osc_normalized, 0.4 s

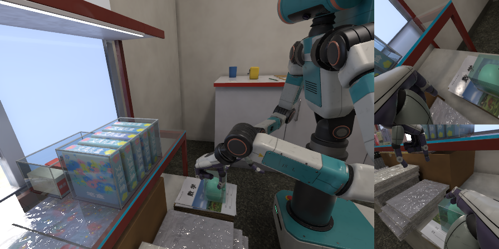R 332 141 166, -24 66 -71, 94 34 0, 93, tips 15 -37 105, 21 130 99, 4 132 103, -13 133 99, -32 124 76. L 454 299 247, 0 0 -100, -90 43 0, 34, tips 15 -11 122, 15 -84 123, 6 -36 87, -9 -32 79, -18 -33 70. Camera 383 774 635, 27 -90 -35, -96 -27 -4

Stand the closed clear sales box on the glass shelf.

[0.131, -0.050, 0.113, -0.015, 0.013, -0.042, -1.00, 0.001, 0.065, 0.057, 0.000, -0.083, 0.066, 0.000, -0.080, 0.062, 0.000, -0.085, 0.071, 0.022, -0.057, 0.077, 0.000, 0.000, 0.000, 0.000, 0.000, 0.000, 0.27, 0.000, 0.000, 0.000, 0.000, 0.000, 0.000, 0.000, 0.000, 0.000, 0.000, 0.000, 0.000, 0.000, 0.000, 0.000]
